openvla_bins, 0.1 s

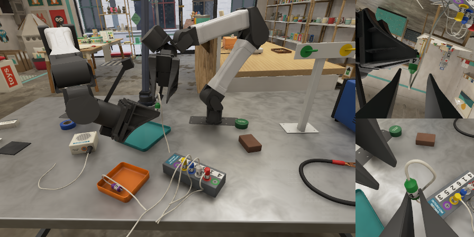R -61 -16 525, 82 31 48, 42 25 -87, 13. L -49 -56 558, -8 70 -71, 99 11 -1, 36. Camera 1188, -4 -89 -46

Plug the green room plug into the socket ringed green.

128 128 128 128 128 128 9 128 128 128 128 128 128 121
